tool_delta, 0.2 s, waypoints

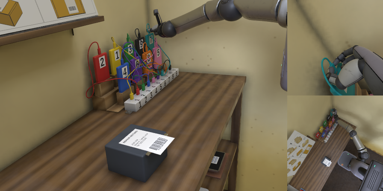R 10 197 1324, -81 21 55, 56 1 83, 2, tips 17 29 91, 16 48 92, 6 38 53, -8 36 47. Base. Camera 419, -3 38 93, 100 8 0

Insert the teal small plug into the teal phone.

R495499502500499500499t501523485i505479484m500500500r500500501 B500500500
